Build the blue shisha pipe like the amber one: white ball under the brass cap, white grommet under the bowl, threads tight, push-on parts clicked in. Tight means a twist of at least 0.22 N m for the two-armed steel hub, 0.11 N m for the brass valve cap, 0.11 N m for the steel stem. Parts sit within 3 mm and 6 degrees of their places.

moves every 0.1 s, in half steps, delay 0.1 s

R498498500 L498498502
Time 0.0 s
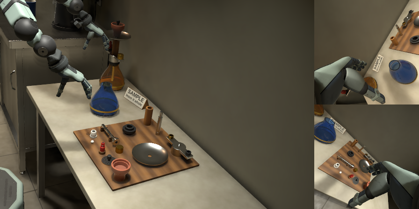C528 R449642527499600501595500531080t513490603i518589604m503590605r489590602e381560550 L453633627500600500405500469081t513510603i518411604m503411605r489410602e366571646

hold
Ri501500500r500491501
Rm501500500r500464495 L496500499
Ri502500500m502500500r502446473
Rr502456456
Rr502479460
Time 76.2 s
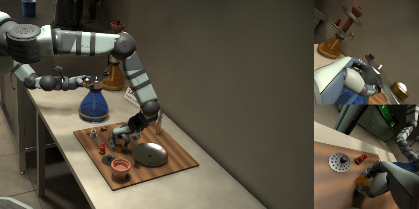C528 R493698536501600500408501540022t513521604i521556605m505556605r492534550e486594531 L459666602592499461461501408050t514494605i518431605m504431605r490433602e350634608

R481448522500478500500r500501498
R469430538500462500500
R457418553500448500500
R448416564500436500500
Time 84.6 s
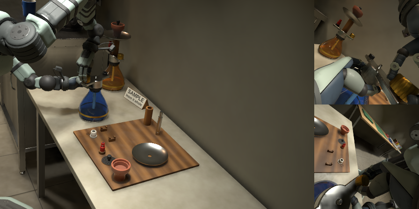C528 R449654589500600499456500410022t511519604i520555605m506554605r492536547e454561565 L458666603592499461461501408050t513493605i518430605m504430605r491432602e350634608

R501504494498570502500t501500500i499500500m499500500r500499500 Lt502464491
R501502496498542500500t503500500i500502500m500501500r500499500
R501502496500518500500t503500500i500502500
Ri500502500m500501500
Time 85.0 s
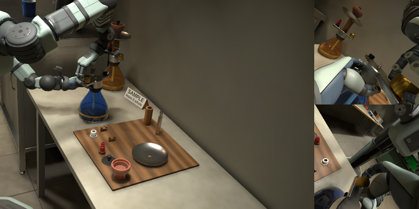C528 R449654589500600499428499430026t509517604i519556605m505555605r492535547e464565558 L458666603592499461461501408050t514493605i518431605m504430605r491433602e349634608

Rt503500500i500503500m500502500
Rt503497500i500506501m500507500r500500501
Rt503493500i500510501m500511500r500499504
Rt502490500i500512500m500513500
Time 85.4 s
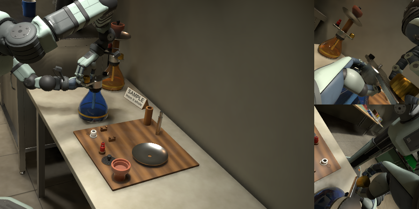C528 R449655588499600499428499431033t512515604i519560605m505560605r492535548e465566557 L458666603592499461461501408050t514494605i518431605m504431605r491433602e350634608

Rt500491500i500512500m500512500r500499505
Ri501507500r500499505
hold
Lm500511498r499505500
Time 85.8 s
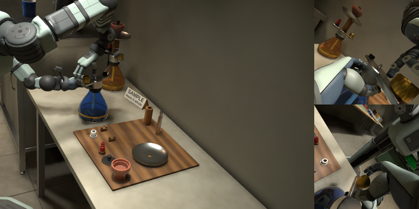C528 R449655588499600499428499431055t513505604i520573606m505573605r492534554e465566557 L458666602592499460461501408050t514494604i518431605m504431605r491433602e350634608

hold
hold
hold
hold
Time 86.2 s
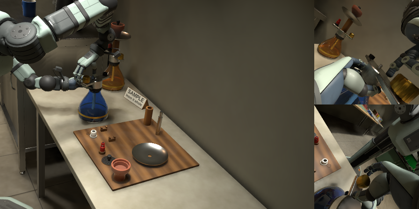C528 R449655588499600499428499431056t513504604i520573606m505573605r492533555e465566557 L458666602592499460460501408050t514494604i518432605m504431605r490434603e350634608

hold
hold
R500500500500478500500
R500500500500452500500
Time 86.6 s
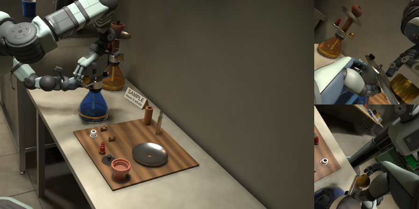C528 R449655588499600499429499430056t513504604i520573606m505573605r492533555e465566557 L458666602592499460460501408050t514494604i518432605m504432605r490434603e350634608

R498498502500426498500
R500498500500406498500
R500498498500396500500
R502498500500394500500
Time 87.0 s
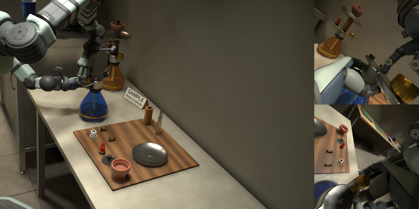C528 R450655588500600499481499402056t513504604i520573606m505573605r492533555e448560568 L458666602592499460460501408050t514495604i518432605m504432605r490434603e350634608

R502498500500396500500
R502498500500394500500e429470503 Lt501462491i498518497m500510498r501505499
R502500500500394500500
R502500502500396500500
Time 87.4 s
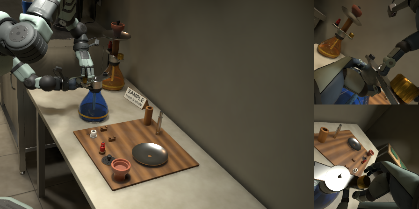C528 R450655588500600500557499418056t513504604i520573606m505573605r492533555e429553571 L458666602592499460460501408050t514494604i518432605m504432605r490434602e350634608

R502500502500396500500
R502500502500396500500
R502500502500396500500
R501500504500394500500
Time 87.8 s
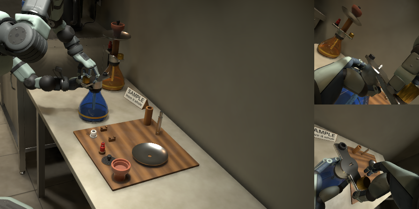C528 R450655589500600500598500483056t513504604i520573606m505573605r492533555e420546567 L458666602592499460460501408050t514494604i518432605m505432605r491434602e350634608

R499500504500396500500
R499500504500398500500
R499500504500410500500e590488459
R500500502502422500500
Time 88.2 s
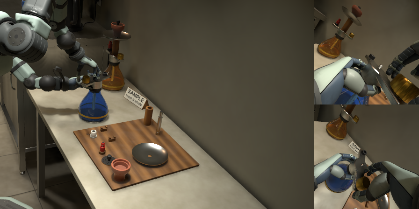C528 R450655589500600500583500556056t513504604i520573606m505573605r492533555e425541561 L458666602592499460460501408050t514494604i518432605m505432605r491434602e350634608

R500502502500428500500
R500502500500430500500
R498500500500430500500
R498500502500430500500
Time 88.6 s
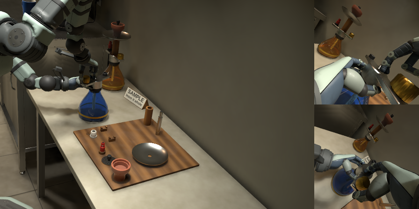C528 R450655590500600501544499590056t513504604i520573606m505573605r492533555e451541547 L458666602592499460460501408050t514494604i518432605m505432605r491434602e350634608

R498502502498422500500
R496502499498416500500
R494500501500406500500
R494500499500400500500
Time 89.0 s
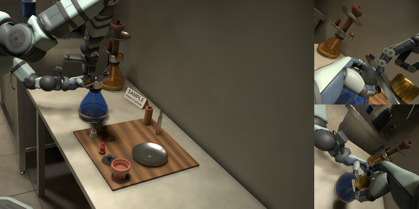C528 R449655590499600500487500599056t513504604i520573606m505573605r492533555e470550527 L458666602592499461461501408050t514494604i518432605m505431605r491434602e350634608

R496500499500396498500
R496498499500394500500
R496498498500394500500t500505500i500497500m500497500
R497500496500394500500t500506500i500496500m500495500
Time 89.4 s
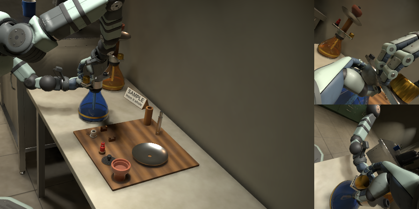C528 R449655590500600500420500561056t513505604i520573606m505573605r492533555e473553529 L458666602592499461461501408050t514494604i518432605m505432605r491434602e350634608

R497500496500396500500t500506500i500496500
R496498498500394500500t500505500i500495500m500495500
R498498498498396500500t500502500i500499500m500499500
R499498496498396500500t500509499i499496499m500496499r500500499
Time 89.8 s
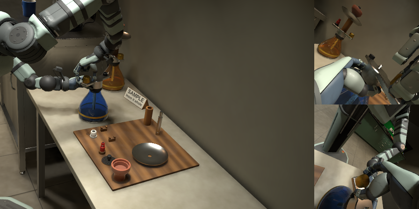C528 R449655589500600501401500486044t513511604i520568606m505568605r492533555e465554546 L458666602592499461461501408050t514494604i518432605m505432605r491434602e350634608

R499498496500396500500t500502500i500498500m500498500r500500501
R500498498500394500500t500506500i500495500m500496500r500501500
R500498498500406498500t500499500i500499500m500500501r500500501
R500498500500428498500t500503500i500496500m500497500e398508554
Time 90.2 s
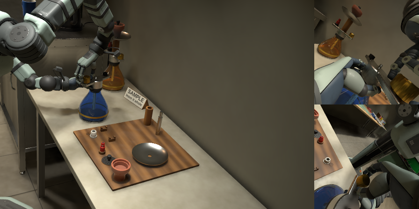C528 R449655588500600500440500420035t513516604i520564605m505565605r492534555e446554565 L458666602592499461461501408050t514494604i518432605m505432605r491434602e350634608

R500498500500456500500t500503500i500495500m500495500
R500500500500480500500
R500500498t500503500i500495500m500495500
Rt500503500i500495500m500496500
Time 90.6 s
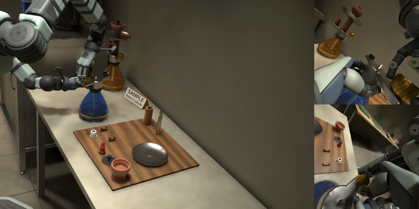C528 R449655589500600500465500406028t513519604i520560605m505560605r492534556e430555572 L458666602592499461461501408050t514494604i518432605m505431605r491434602e350634608

Rt500499500i500497500m500495500
Ri500500499m500495500
Rt501508499i499495499m500497499r500500499
R500500502500512500500t501517496i499492498m500495498r500500497
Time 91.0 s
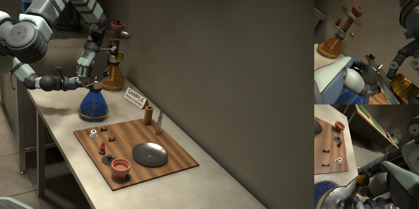C528 R449655588500600500464500407027t513518604i520558605m505557606r492534556e430555572 L458666602592499461461501408050t514494604i518432605m505431605r491434602e350634608

R500500502500534500500t501517496i499491498m500495497
R498502500500560500500t501516496i499490498m500493497
R498502500500584500500m500492497r500500498
R498502500500600500500t503516496r500500498
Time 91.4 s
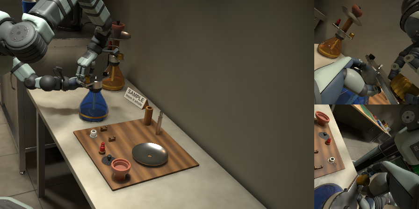C528 R449655589500600500436500423023t512521604i521557605m505557605r492534553e440554568 L458666602592499460460501408050t514494604i518432605m505431605r491434602e350634608

R498502502502606500500t503518495i498490497r500500498
R496502501502606500500t503520494i498489497m499491497r500500498
R496502501502604502500t503522493i498488497m499490497r500500498
R498502504500604502500t504523493r500500498
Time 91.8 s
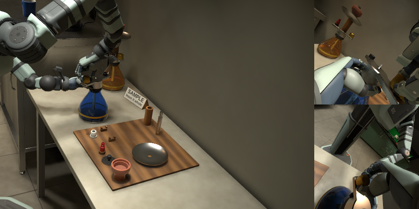C528 R449654589500600500400500491023t512520604i521556605m505556605r492534550e460553552 L458666602592499460460501408050t514494604i518432605m505431605r491434602e350634608

R498502504500604500500m500492497r500501498
R498504504500606498500
R498504504500606500500
R499504504500606500500
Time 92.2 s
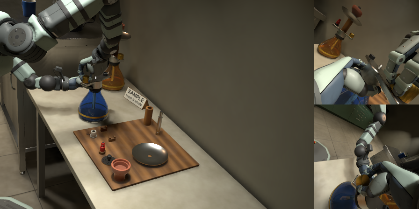C528 R449654589500600500423500564022t513520605i521555606m505555605r492534548e469551535 L458666603592499460460501408050t514494604i518432605m505431605r491434602e350634608

R499504504500604498500r500501499
R500504502500602498500
R502502502500594498500
R502502502500588498500
